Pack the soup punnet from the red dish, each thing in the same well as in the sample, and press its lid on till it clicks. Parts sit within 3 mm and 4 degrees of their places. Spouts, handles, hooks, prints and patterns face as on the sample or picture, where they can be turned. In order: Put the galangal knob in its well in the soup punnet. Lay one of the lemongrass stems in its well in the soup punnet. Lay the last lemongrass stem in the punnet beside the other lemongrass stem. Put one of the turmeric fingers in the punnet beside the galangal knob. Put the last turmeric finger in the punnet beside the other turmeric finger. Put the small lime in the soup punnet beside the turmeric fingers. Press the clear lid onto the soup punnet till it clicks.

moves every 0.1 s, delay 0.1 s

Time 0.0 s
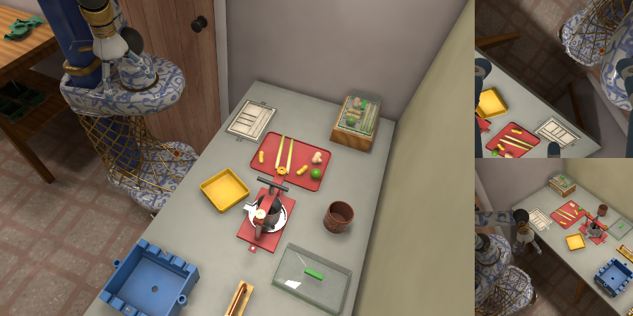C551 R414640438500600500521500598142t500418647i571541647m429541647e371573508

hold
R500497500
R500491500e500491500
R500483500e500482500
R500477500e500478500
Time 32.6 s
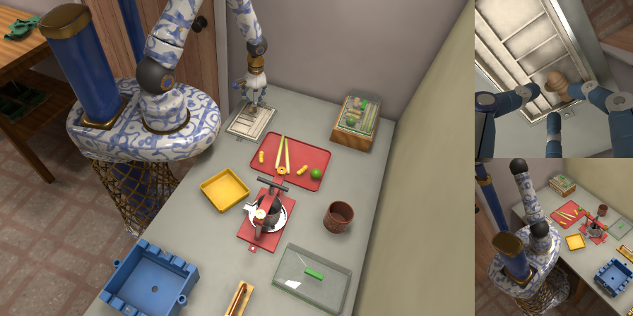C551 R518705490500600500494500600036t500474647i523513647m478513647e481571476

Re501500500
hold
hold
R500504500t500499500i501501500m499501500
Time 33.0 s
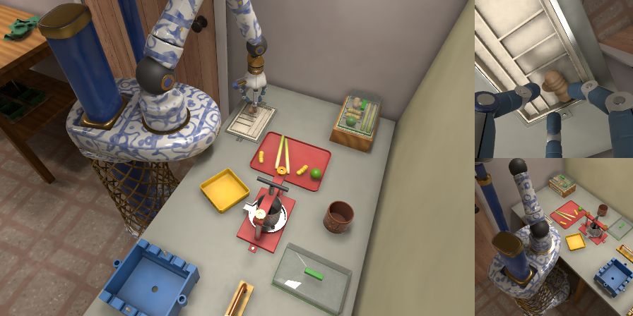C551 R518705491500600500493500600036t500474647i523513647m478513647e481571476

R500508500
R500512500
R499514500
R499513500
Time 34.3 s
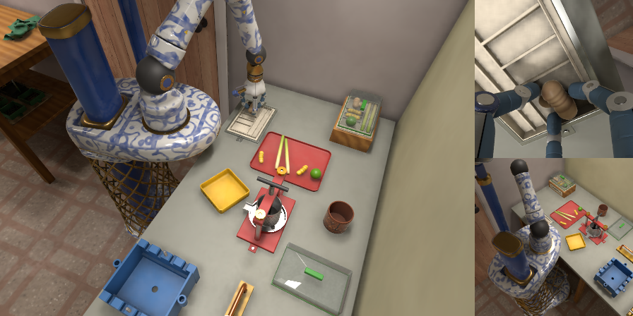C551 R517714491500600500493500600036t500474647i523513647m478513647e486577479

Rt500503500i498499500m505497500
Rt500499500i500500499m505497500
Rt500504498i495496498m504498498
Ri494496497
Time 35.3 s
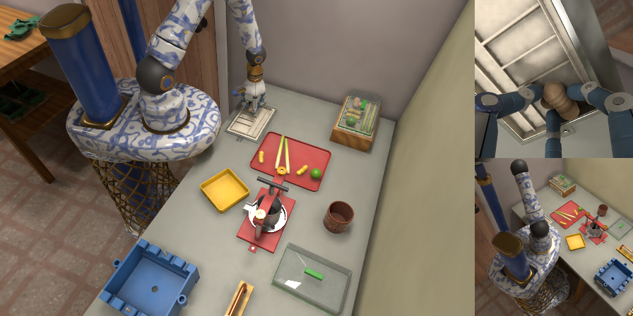C551 R517714491500600500493500600030t500478646i522513646m482510646e486577479

R499499499500502500500
R499499499500503500500
R499498499
R499499499500501500500
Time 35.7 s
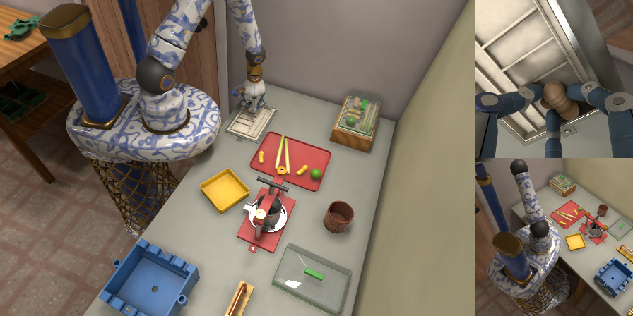C551 R517714491500600500497500600030t500478646i522513646m482510646e486577479

hold
Ri496495498m502501499
hold
Rt500502500i497496499m502501500
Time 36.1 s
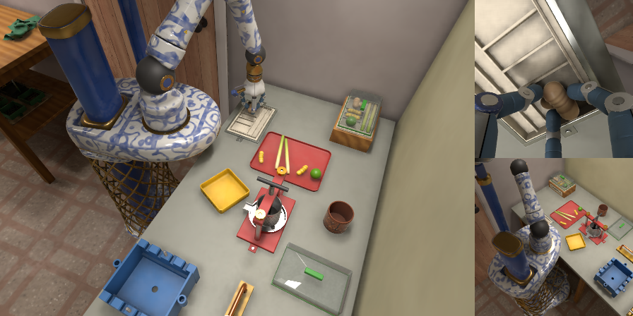C551 R517714490500600500497500600030t500478646i522513646m482510646e486577478

Rt500501500i499499500m501500500
Rt500499500i500501500m499500500
R500499500i501501500m498500500
Rt500498499i501501499m498501500
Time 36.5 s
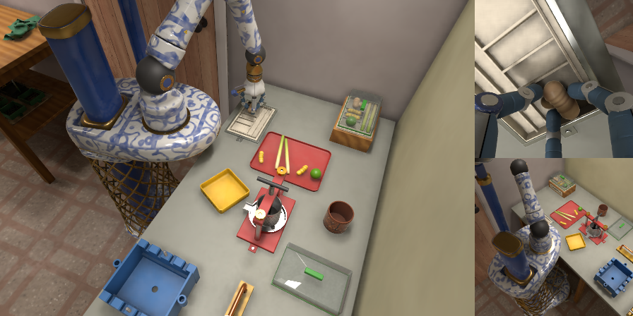C551 R517714490500600500497500600032t500477646i523514647m481510646e486577478

Rm498501500
Rt500497500m497502500
Rm497503500
Rt500498501i500499501m497502501
hold
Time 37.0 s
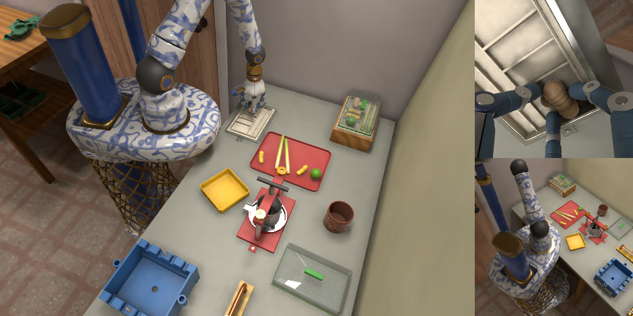C551 R517713490500600500497500600036t500475646i524514646m479511646e486576478

hold
R500498500m500501500
R500495500
R500488499
R500482498
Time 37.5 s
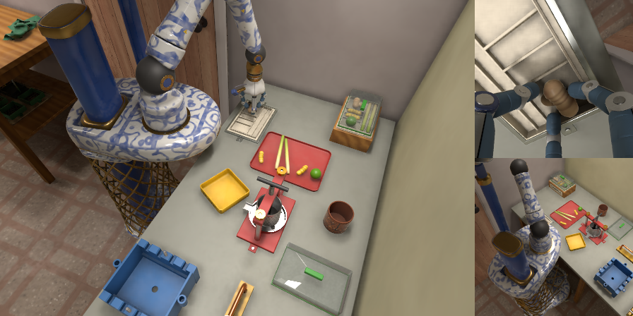C551 R517713490500600500497500600038t500473647i524513647m477513647e485576478

R502479496
R503480493
R504486491
R504492491
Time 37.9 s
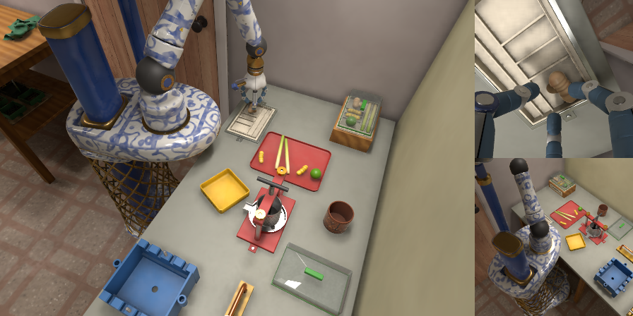C551 R517705489500600500497500600038t500473647i524513647m477514647e481570475

R502497494499500501500
R501499496
hold
hold
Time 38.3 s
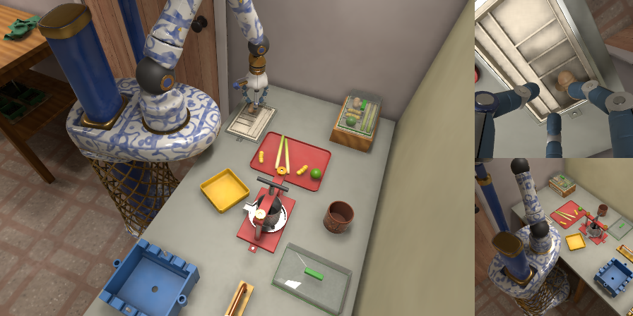C551 R519702486500600500497500600038t500473647i524513647m477514647e480569473

hold
Rt500497501i502502501m497501501
Rt500484504i513508503m486508504
Rt500466505i530518504m469517505
Rt500456501i541524500m462522501
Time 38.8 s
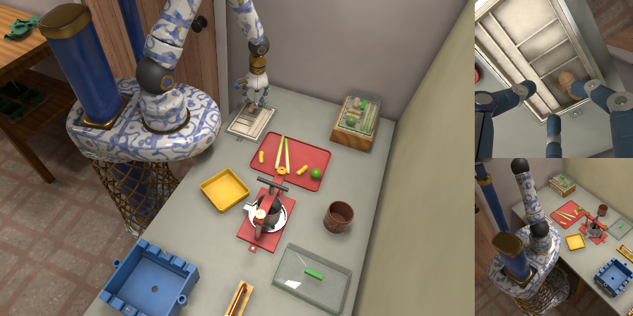C551 R519702486500600499497501600054t500464649i530517649m470518649e480569473

Rt500462497i536521496m464520496
Rt500476495
Rt500487496
hold
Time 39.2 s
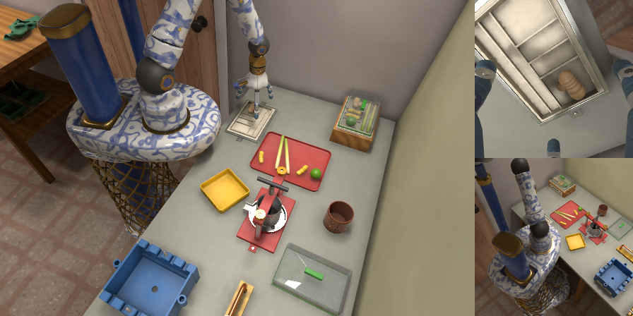C551 R519702486500600499497501600142t500420648i569540647m431539648e480569473

Rm499501499
Rt500502500i500499500
Rt500509500i495497500m505497500
R501500499500499500500t500513500i490494500m510495500
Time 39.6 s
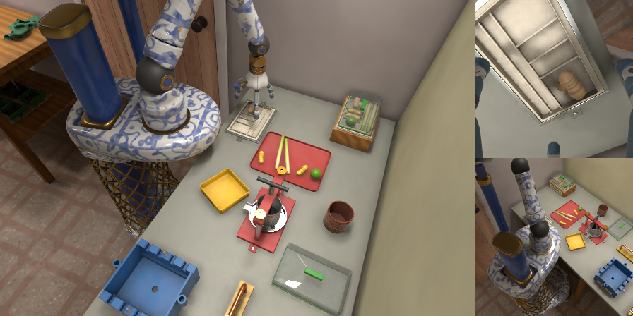C551 R519702486500600499497501600142t500417647i571541647m429541647e480569473

R502499496500496499500t500512500i490494500m510494500
R502498492500493499500t500509500i491495500m509495500
R504497488500490499500t500506500i491495500m509495500
R506497484499488498500t500505500i490495500m510495500
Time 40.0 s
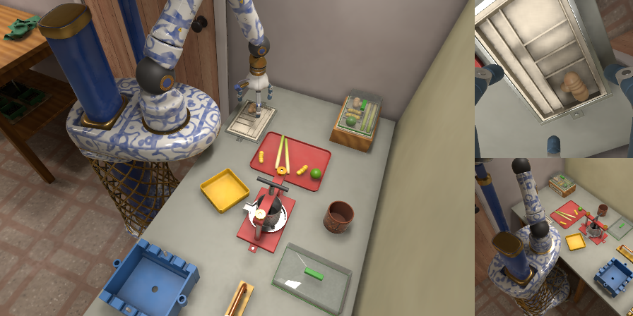C551 R520702483501600499489501599119t500433647i559534647m441534647e481568471

R508498480499486497500t500505500i490495500m510495500
R508499478499485497500t500506500i490495500m509495500
R509499476498485497500t500507500i490494500m509494500
R509499476498485497500t500508500i490494500m510494500
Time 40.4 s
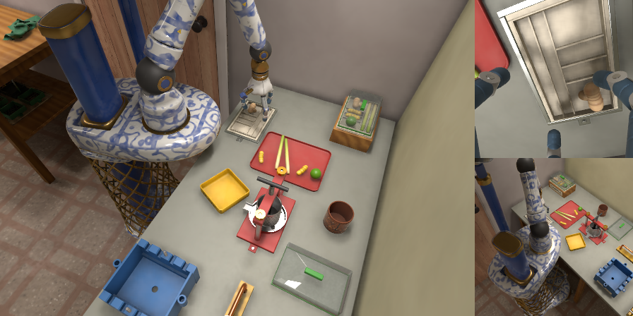C551 R523701475505600499469503595098t500439647i547528647m452528647e483567466

R509500476498485497500t500508500i490494497m510494498
R509500476498485497500t500508500i490494492m510494493
R509500477498485497500t500508500i490494488m510494489
R508500477497485497500t500508500i490494489m511494488
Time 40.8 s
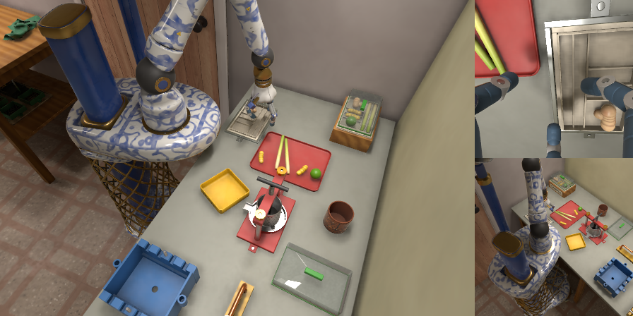C551 R527701464510599498448507585071t500449647i534520642m465520643e486566459

R509500476497485497500t500511494i491494493m510494492
R509500476497486497500t500512490i491494497m510495496
R509500476497486497500t500512487i492495498m508495498
R509499477497485497500t500512490m505497499
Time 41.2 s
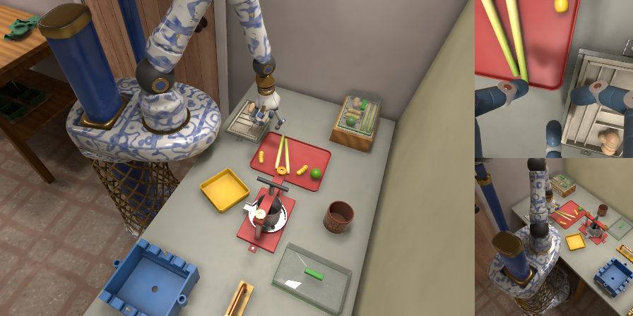C551 R531701455514599496433512573048t500461642i524514633m476514633e488565453

R509499477496485497500t500509495i496498500m504498500
R509500476496486497500t500507498i498499500m502499500
R509500477496486497500t500505500
R509500477496486497500t500505500
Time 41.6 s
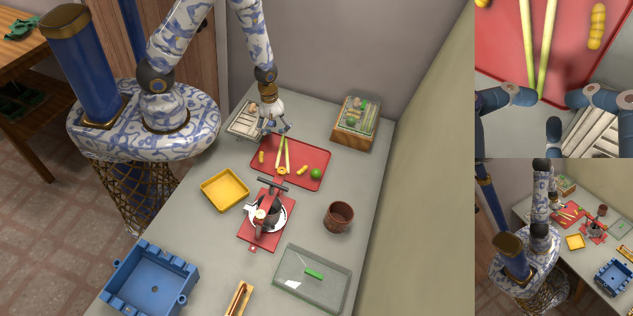C551 R536701443520598495418520553030t500474633i518510633m481511633e490565447

R508501478496485497500t500503500
R508502479496486498500t500503499i496498498m503498498
R506502482496488499500t500502500i499500500m500499500
R505502487496490499500i500501500
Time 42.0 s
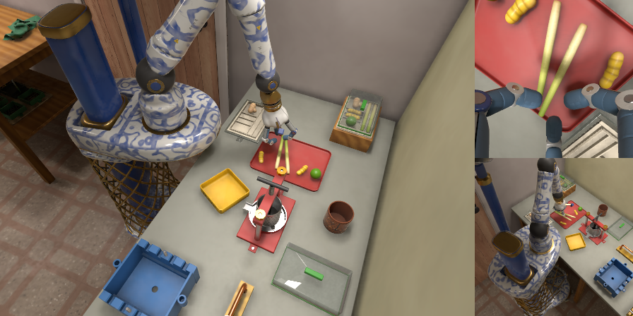C551 R540702434525597494409525533025t500478632i517510632m483510632e492566441

R503501492497493499500i502501501m499501501
R502501496499496499500
R501500498
hold
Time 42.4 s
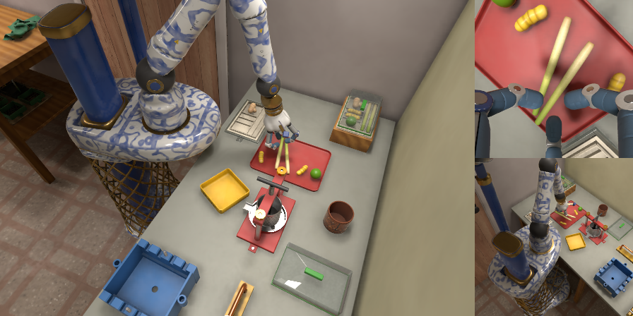C551 R541702431526596493407527523026t500479633i518510633m482510633e494567439

hold
R500501500
R500505501
R499509502
R498515503
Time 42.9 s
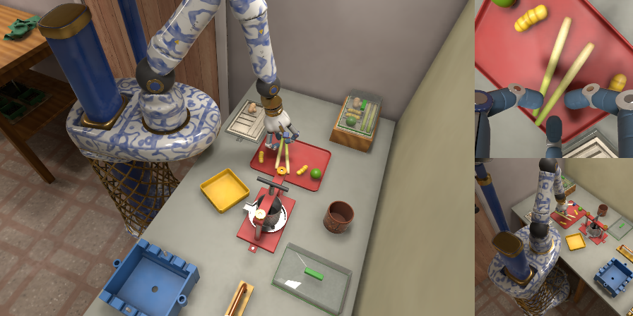C551 R541703431527596494407527523026t500479633i518510633m482511633e494567440

R498520504
R499522504e516517511
R499521503e515517509
R499518501e513515507
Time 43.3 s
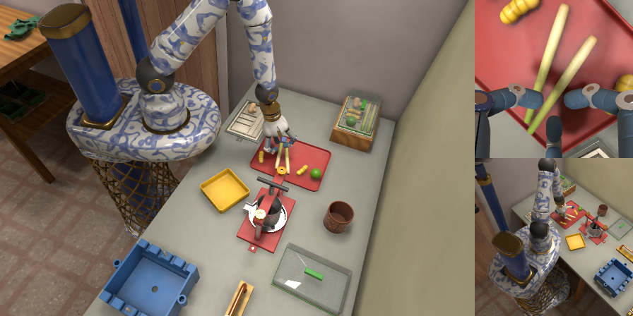C551 R540710432526596494407527523026t500479633i518510633m482511633e500573444

R499514500e510512505
R499510500e507509503
R500506500e504505501
Re502502501
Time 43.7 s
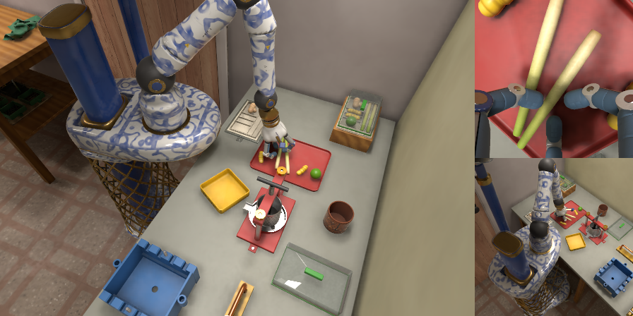C551 R540718433526596494407527523026t500479633i518510633m482511633e505579446

hold
hold
hold
Rt500505500i496498500m504497500
hold
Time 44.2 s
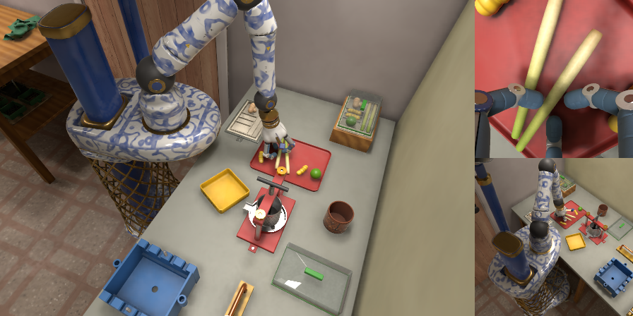C551 R540718433526596494407527523026t500479633i518510633m482511633e505579446

Rt500505500i495498500m504497500
Rt500504500i495497500m505497500
Rt500499500i496497500m505497500
Ri496497499
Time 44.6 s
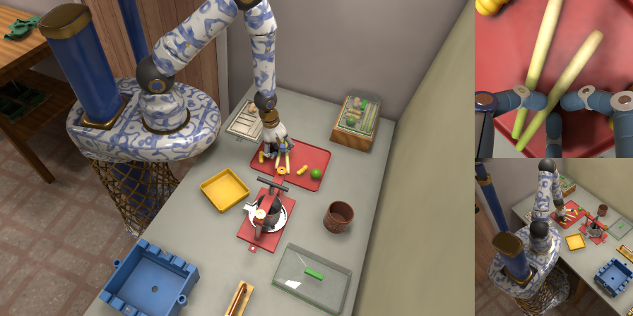C551 R540718433526596494407527523017t500484633i514508633m486508633e505579446

Ri495497499m505497499
Rm505497499
Ri496497500m505497499
Ri496497500m505497499
